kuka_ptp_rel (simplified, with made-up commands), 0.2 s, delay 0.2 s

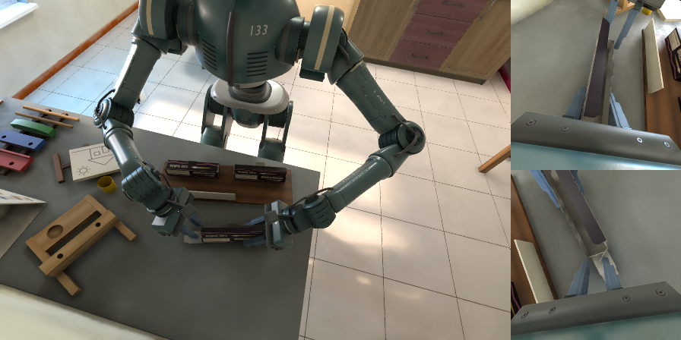R joints 52 17 -55 82 -113 84 -40, 499 1 34, 0 43 -90, 100 1 0, 25. L joints 46 55 -65 100 -80 45 -51, 474 143 29, 20 -72 -67, -96 -27 -1, 35. Torso joints 367. Base. Camera 716 186 680, -57 -10 -82, -24 97 6

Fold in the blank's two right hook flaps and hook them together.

R: PTP_REL {A1 1.54, A2 -1.42, A3 -0.77, A4 -3.52, A5 2.12, A6 1.36, A7 -6.93}
L: GRIP(34.8)
